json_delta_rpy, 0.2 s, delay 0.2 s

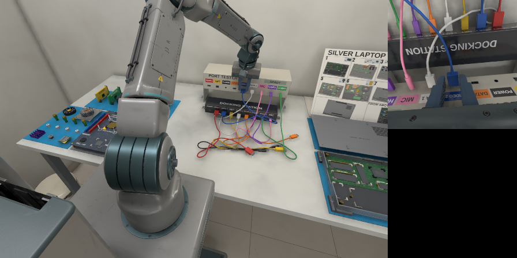R 668 -150 129, 26 0 -97, 0 100 0, 23. Base. Camera -144 -176 550, 73 24 -64, 29 -96 -3

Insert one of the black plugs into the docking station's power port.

{"arm": {"position": {"x": -44.7, "y": -23.0, "z": -1.3}, "rotation": {"roll": -0.2, "pitch": 1.3, "yaw": -13.0}}, "base": {"forward": -0.3, "left": 0.0, "turn_left": 0.0}}
